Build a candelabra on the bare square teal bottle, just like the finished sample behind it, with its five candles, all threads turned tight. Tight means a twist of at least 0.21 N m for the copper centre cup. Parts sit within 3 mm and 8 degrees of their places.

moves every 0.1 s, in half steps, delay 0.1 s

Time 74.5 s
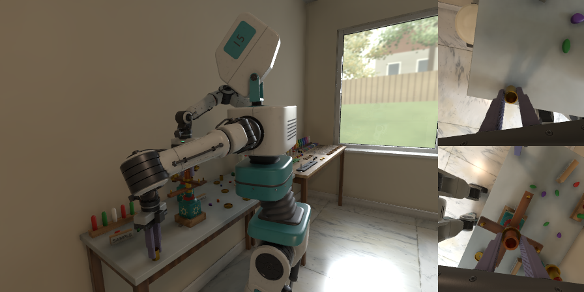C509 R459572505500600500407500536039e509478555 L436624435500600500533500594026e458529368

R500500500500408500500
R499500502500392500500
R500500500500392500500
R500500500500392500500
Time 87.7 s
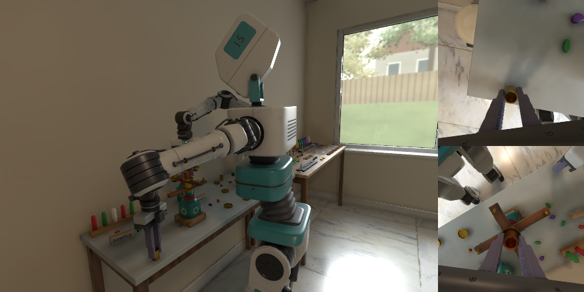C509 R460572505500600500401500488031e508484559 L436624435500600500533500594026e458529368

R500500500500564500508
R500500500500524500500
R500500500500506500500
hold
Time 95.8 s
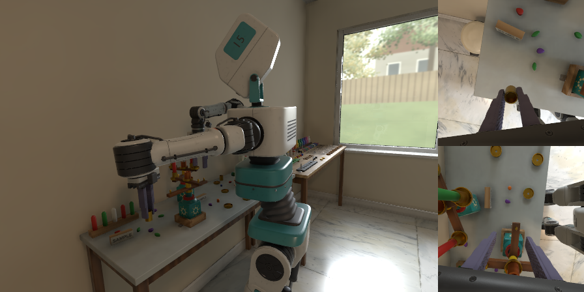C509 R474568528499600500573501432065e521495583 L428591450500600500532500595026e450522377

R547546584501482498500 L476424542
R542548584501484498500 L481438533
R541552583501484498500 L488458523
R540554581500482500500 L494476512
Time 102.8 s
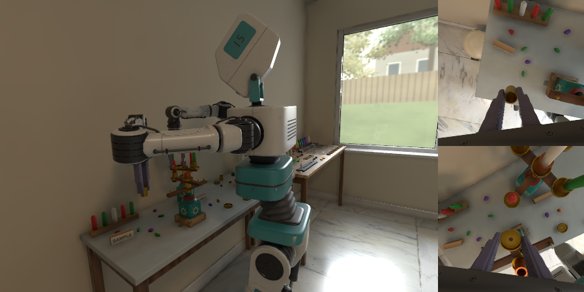C509 R444566523500600499596500527047e506499567 L422573460500600500531500595026e443516388

hold
hold
hold
R507514481
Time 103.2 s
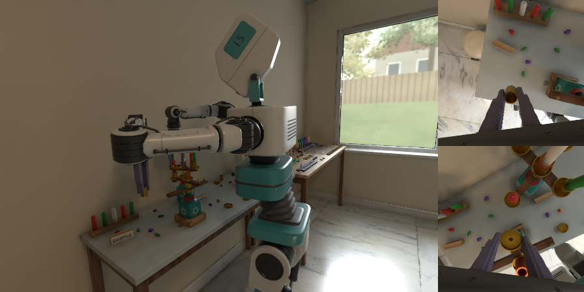C509 R444566523500600499596500527047e505499567 L422573460500600500531500595026e443516388

R513526462
R509528469
R503522490
R500518500
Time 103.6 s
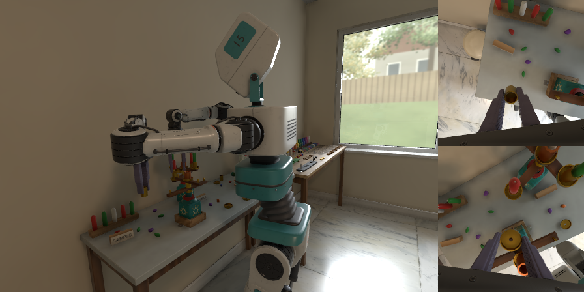C509 R446570517500600500596500527047e504501565 L422573460500600500531500595026e443516388

R499518502
R500522500
R500526500
R500518500
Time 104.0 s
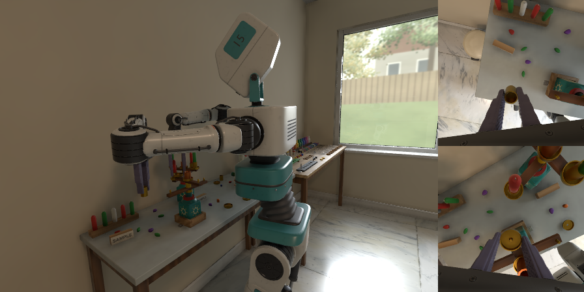C509 R446575517500600499596500527047e504503566 L422573460500600500531500595026e443516388

hold
hold
R500502500502500501515
R500500500
R500500500500500500500
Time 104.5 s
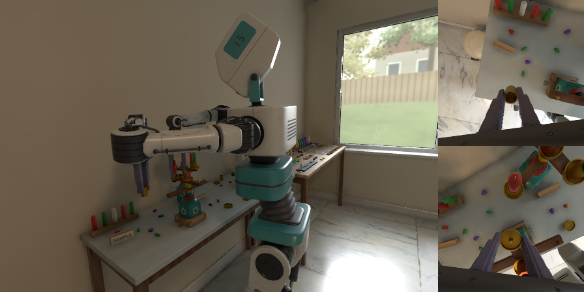C509 R446576517500600500596500527047e504504566 L422573460500600500531500595026e443516388

hold
hold
hold
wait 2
R500488500
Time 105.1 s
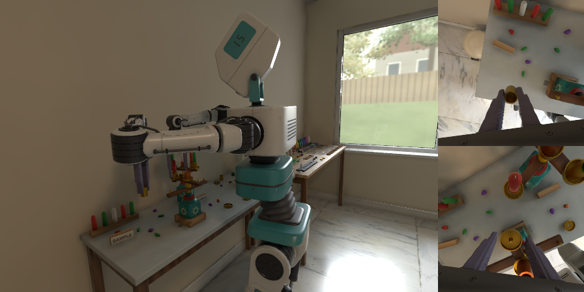C509 R446576517500600500596500527062e504504566 L422573460500600500531500595026e443516388

R504476502
R516474508500496500500
R533480515500492500500e522480527
R553482520500490500500
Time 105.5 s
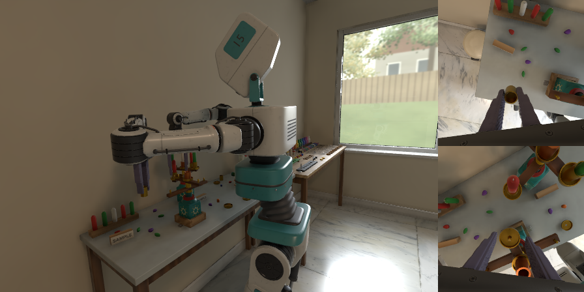C509 R447573518500600500596500528062e505502567 L422573460500600500531500595026e443516388

R572482521500488500500
R588486516501484498500
R595494508501484498500
R594508496499484497500
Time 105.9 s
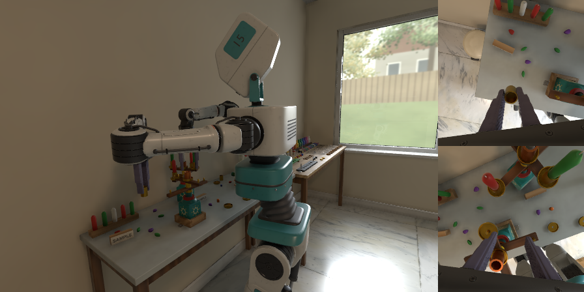C509 R462569522499600500593501537062e514498578 L422573460500600500531500595026e443516388

R587524488499484497500
R575540480501484498500
R564556476501484498500
R550572476499484497500e493526501
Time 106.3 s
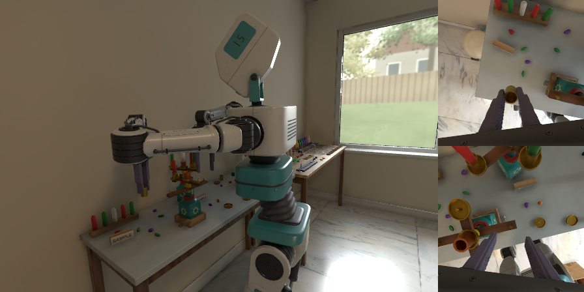C509 R481574520499600500588501548062e520500584 L422573460500600500531500595026e443516388

R538582479498484499500
R523588485500486500500
R511586492500488500500
R504570497
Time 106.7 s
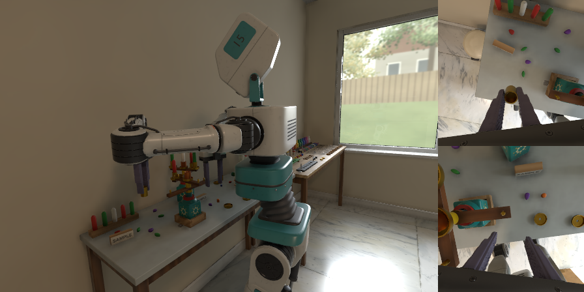C509 R490591516500600500582500558062e518507584 L422573460500600500531500595026e443516388

R501550498
R500528500
R500514500
hold
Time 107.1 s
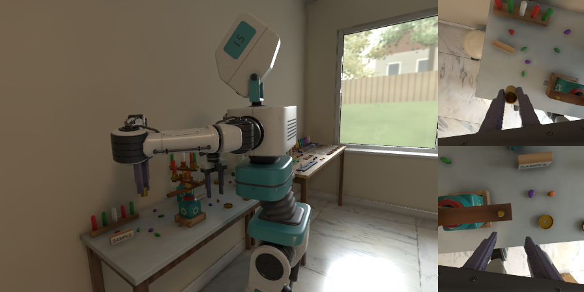C509 R490603516500600500580500560062e516514583 L422573460500600500531500595026e443516388

hold
hold
R498500499 L501500498 B500500495
B500500483
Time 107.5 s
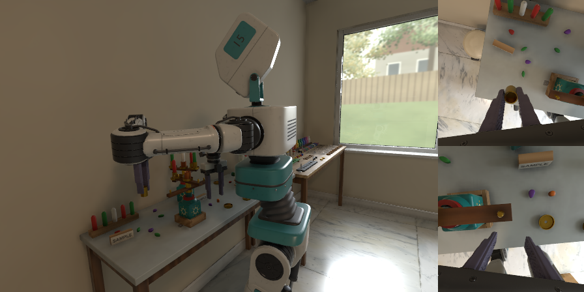C509 R490603516500600500580500560062e516515583 L422573460500600500531500595026e443516388

B500500468
R501500503 L501500503 B500500453
L500500504 B500500442
R502500501 B500500435
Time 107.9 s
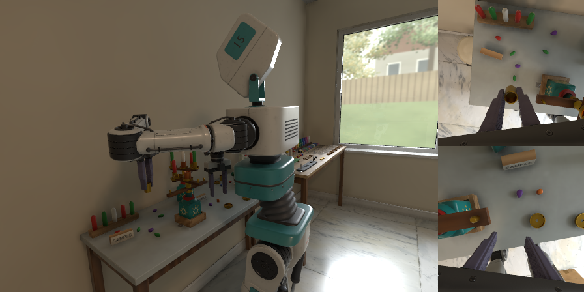C509 R496603523500600500586500551062e526515586 L422573475500600500542500591026e436516398

B500500434
B500500438
B500500446
B500500458
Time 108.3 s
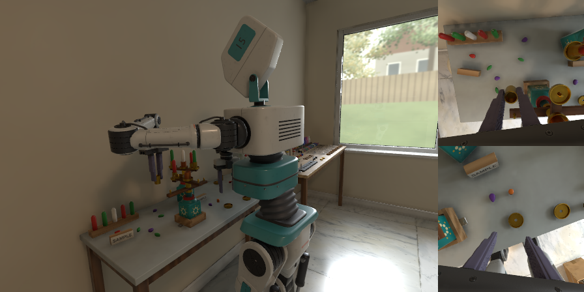C509 R508604533500600500594500533062e550515589 L426573500500600500558500581026e425516423

B500500474
L499498497 B500500490
R498500499
L499500497
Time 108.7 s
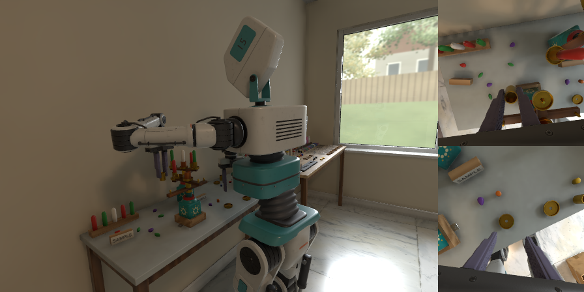C509 R512604536499600500596501526062e561515589 L428573508500600500564500577026e421516435

hold
L500500500
hold
hold
R494518504500496500503 L504484502
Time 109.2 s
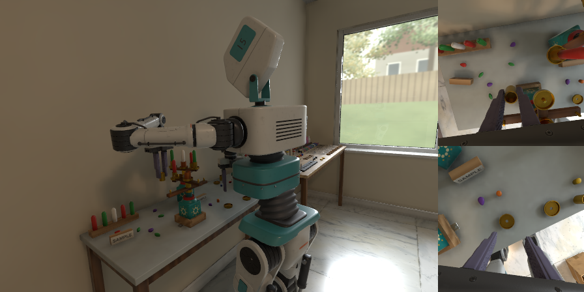C509 R512604535500600500596500527062e560515589 L428573508500600500564500577026e421516434

R488538510500492500500 L510468507
R484554514500488500500 L522462518
R478560516500486500500 L536464527500498500500
R482554513500488500500 L545472534
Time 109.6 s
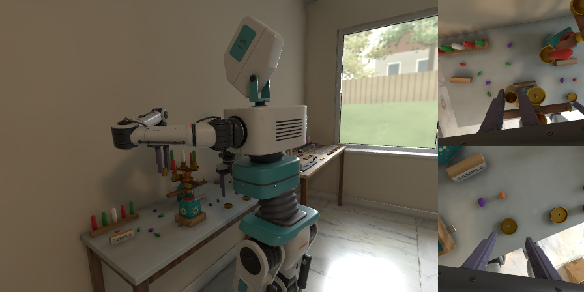C509 R509613538500600500594500533065e559519588 L432567511500600500563500577026e421515437

R487538509499492502500 L550478539
R493522505501496503500 L543486531
R496512503502498501500 L529492522
R497504501500498500500 L517496511
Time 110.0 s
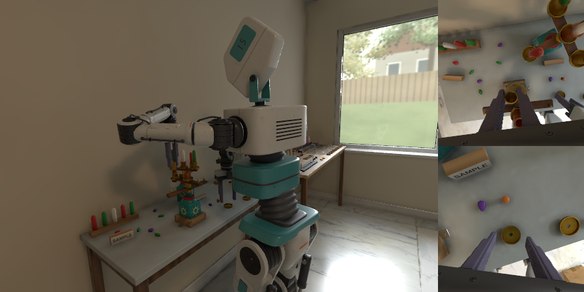C509 R506620539500600500592500538065e557524587 L441563518500600500563500578026e422512447

L508498506
hold
L502500501
hold
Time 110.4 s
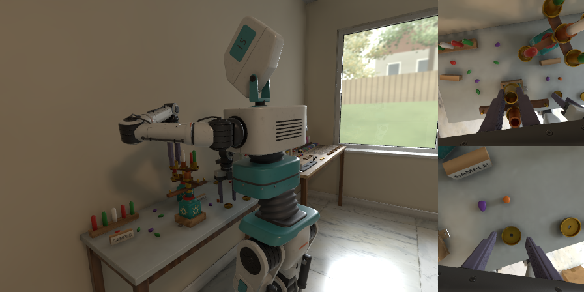C509 R506620539500600500592500539065e557525587 L443562519500600500563500578026e422512449

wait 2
R502522501 L512512490
R504540502 L520524483
R503536499 L515524488
R500520500500500500460 L505520496
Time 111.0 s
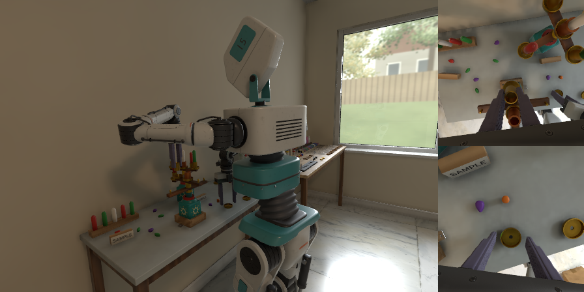C509 R507625540500600500592500539065e557527587 L445565517500600500563500578026e422513448

R500508500500500500460 L500518500
R500502500500500500460 L500518500e500498496
R500500500500500500460e496496498 L500520500e502500496
R500500500500500500460 L500518500
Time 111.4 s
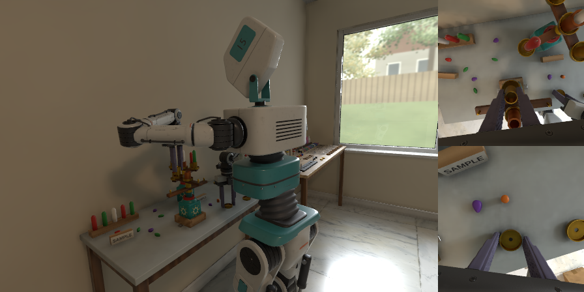C509 R506627540500600500592500539048e557529586 L446569517500600500563500578026e422514447

R498500499500500500490 L500512500
R501502498500500500490
R500500500500500500490
hold
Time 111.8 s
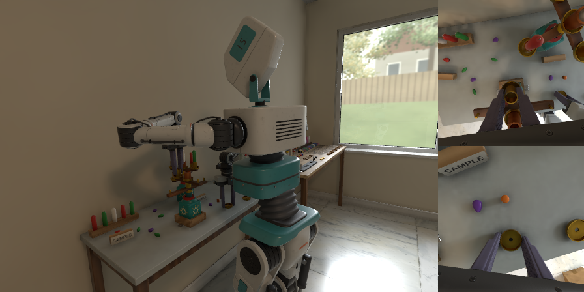C509 R506627540500600500592500539047e556528586 L446572517500600500563500578026e422515446

hold
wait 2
L500500500500498500515
hold
hold
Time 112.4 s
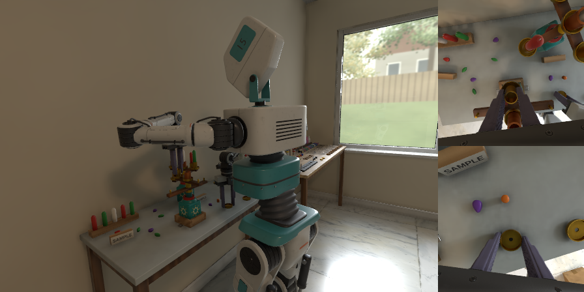C509 R506627540500600500592500539047e556528586 L446572517500600500562500578026e422515446

hold
hold
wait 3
R500476500 L500480500
R500446500 L500462500500500500495
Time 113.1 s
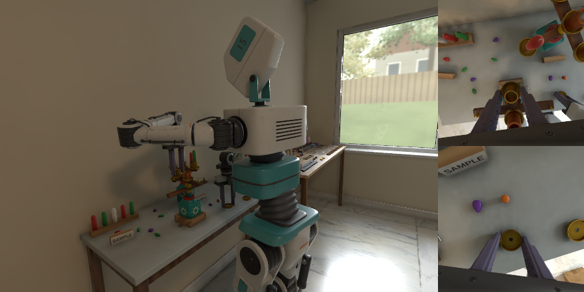C509 R506627540500600500592500539047e556528586 L446572517500600500562500578041e422515446

R497420501 L495464497
R496404500 L483476494500496500500
R490394497 L459482488502488501500
R480394494 L437486483501482503500
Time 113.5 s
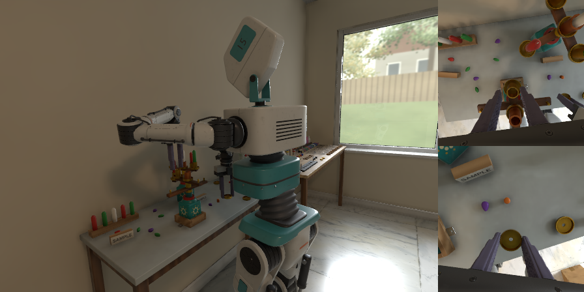C509 R506611540499600500592501539047e558519588 L444565516500600500561500579041e422513446

R470396494 L418494476503476504500
R457400492 L405504472502474505500
R443412489 L399516469502472505500
R429424484 L399524469502472505500
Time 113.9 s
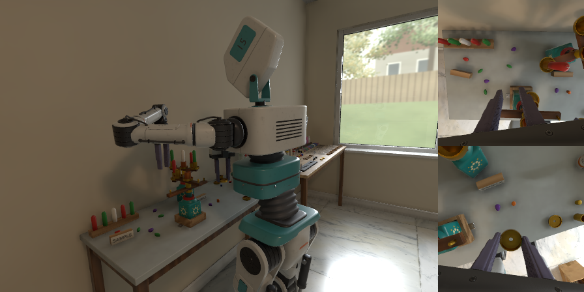C509 R499588538500600500592500539047e556507586 L427564511498600502547499588036e421513437

R418444481e439470458 L401530470502472505500e505506464
R414462479502498501500 L405536472502472505500e502504474
R428482479 L407542471501472507500
R447494484 L410548470501472507500
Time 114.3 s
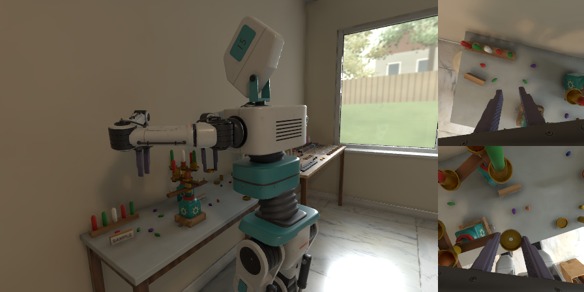C509 R483575534501600500592499540047e543501577 L406570504494600502527500596036e422515430

R471500492 L412550471501472507500
R487500495 L413554472501472507500
R494500499 L415558473502472505500
R496500500 L419560474502472505500
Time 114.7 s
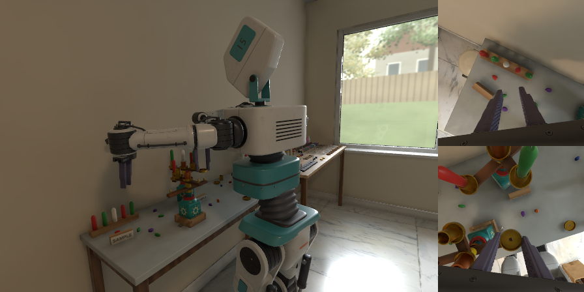C509 R475574531500600500592500540047e538502572 L386581497490599500506500600036e422519428

L422562476499474506500
L429560477499474506500
L446548483499480506500e501512521
L463534488500486504500e500502513
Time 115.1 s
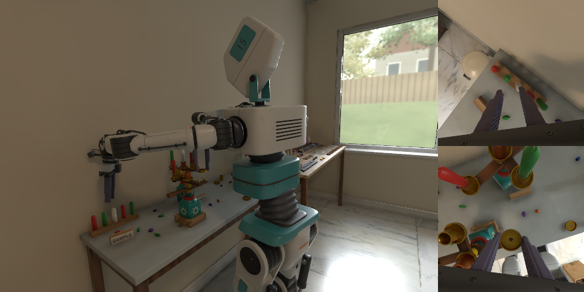C509 R474574531500600500592500540047e537502572 L369595491487599497485501599036e422524432

L479520494501492503500e500504509
L487508498501496503500
hold
hold
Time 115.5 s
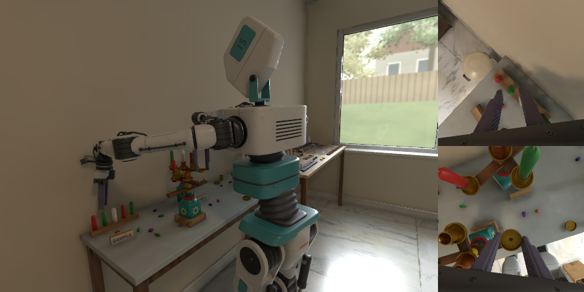C509 R474574531500600500592500540047e537501572 L363600489485599497478500598036e422525434

hold
hold
R508514475 L500530500
R514528455 L501558498
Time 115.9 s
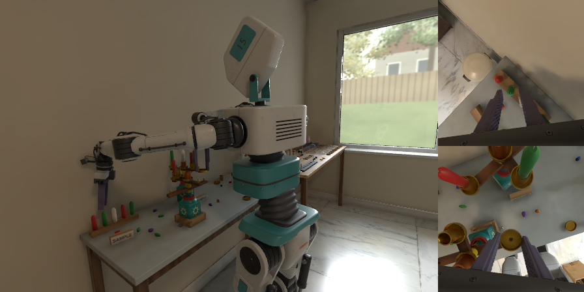C509 R474574531500600500592500540047e537502572 L363600489485599497478500598036e422525434

R510528467500500500500 L499570497
R503520490 L497562496
R500518500 L500542500
R502518501 L502522501500500500478
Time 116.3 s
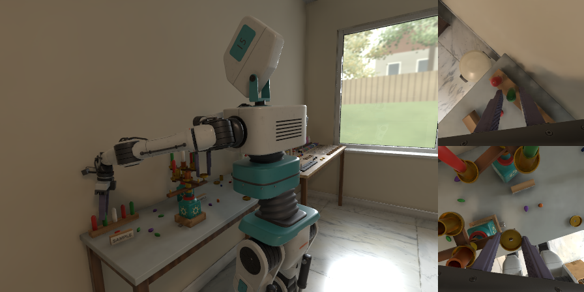C509 R476580525500600500592500540047e536504571 L363613488485599496478500598036e422530436

R500522500 L501510498
R500526500
R500518500
hold
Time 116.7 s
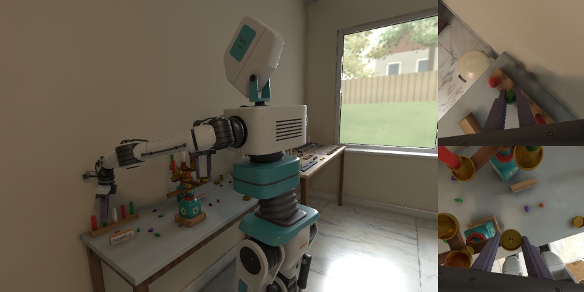C509 R476585525500600500592500540047e535506571 L363617488485599496478500598019e423532437

hold
hold
hold
R500502500500500500515
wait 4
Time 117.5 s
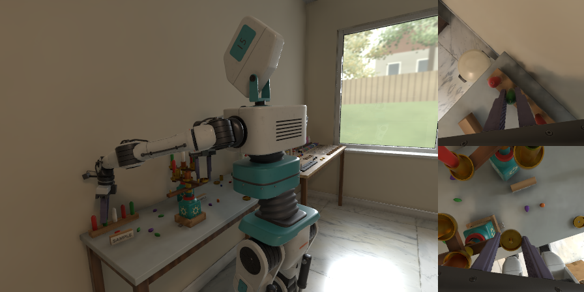C509 R477585525500600500592500540055e535507571 L363617488485599496478500598019e423532437

hold
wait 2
R500486500 L500476500
R503472504500500500482 L500448500
R515474510 L505424503500502500500
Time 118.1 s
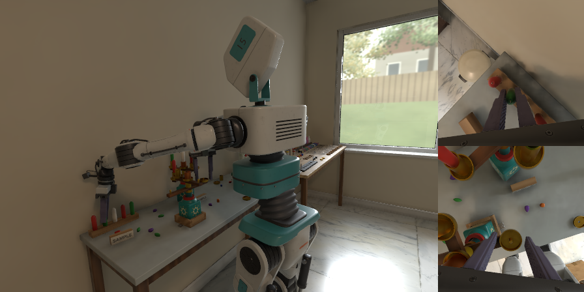C509 R476584525500600500592500540062e535506571 L363615488485599496478500598019e423531436

R532484521 L513410505500506500500e496458478
R551490537 L529406508500506500500
R568492548 L546408512501506498500
R578498553 L559414517499508497500
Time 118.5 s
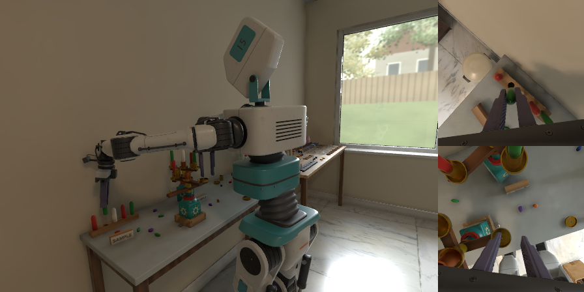C509 R483580530500600500592500540044e542504576 L366596489484599497481499598019e422523431

R583508558e586498551 L569420519498508499500
R585518559e588498543 L577428521498508499500
R583524558 L582434524501508498500
R581530557 L584440525501508498500
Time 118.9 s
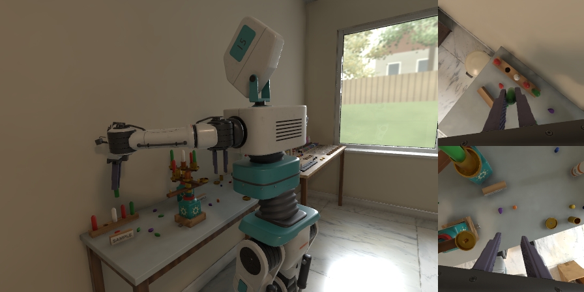C509 R501581543499600500592501540044e560503587 L381578494484599498487500599019e422518427

R580534554 L587446527499508497500
R578540553 L592450531499508497500
R577544552 L592454531498506499500e498476526
R577548552501502498500 L594458532498506499500
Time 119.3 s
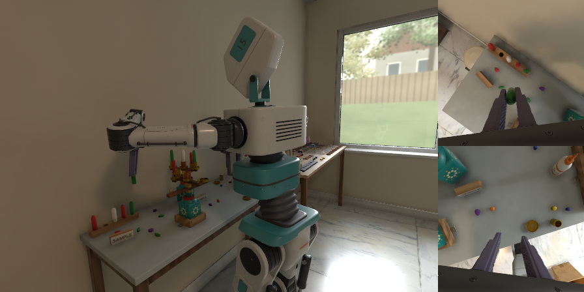C509 R518589555499600500592501540044e582508594 L400566500484599499493500600019e422515427

R576552550 L595462533501508498500
R574554549 L596464536501508498500
R570556547 L596466536499508497500e502468548
R567558545 L594472536499508497500e508448547
